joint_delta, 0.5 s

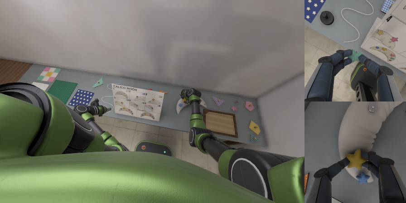R joints -1 15 63 26 -49 119, 606 -197 59, 7 -16 -98, -69 -72 7, 18, tips 0 -18 142, 12 18 145, -12 17 144. L joints 59 -15 113 45 -104 56, 327 437 172, 33 15 -93, 42 -91 0, 14, tips 0 16 145, 12 -15 146, -12 -15 146. Torso joints 761. Base. Head 11 64. Camera 90 14 985, 43 8 -90, 19 -98 0

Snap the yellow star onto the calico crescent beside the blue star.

R501491526494480510485t500525488i500475490m500484494 L501500503500498501486t500486494i500511496m500511496 B500500500
